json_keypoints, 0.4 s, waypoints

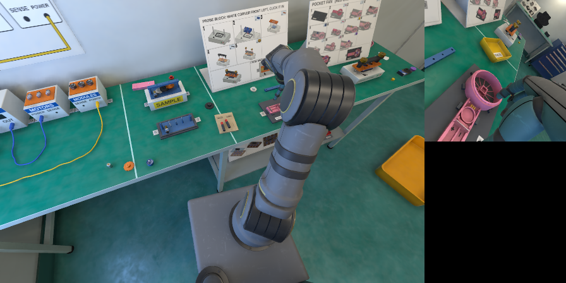R 469 -275 90, 0 0 -100, 8 -100 0, 56, tips 12 -7 104, 14 87 104, 5 36 68. Base. Camera 7 142 602, 52 -13 -84, -23 -97 0
{"arm": {"points": [469.0, -275.3, 210.2, 466.2, -237.4, 90.1, 472.2, -313.4, 90.2], "thumb": [12.5, -7.2, 104.1], "index": [13.5, 87.2, 104.3], "middle": [4.9, 36.2, 68.0]}, "base": [0.0, 0.0, 0.000]}

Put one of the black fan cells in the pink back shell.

{"arm": {"points": [468.3, -273.0, 209.9, 465.6, -236.2, 89.9, 471.4, -310.0, 90.0], "thumb": [12.4, -2.5, 104.2], "index": [12.8, 79.9, 103.7], "middle": [4.9, 36.0, 62.6]}}
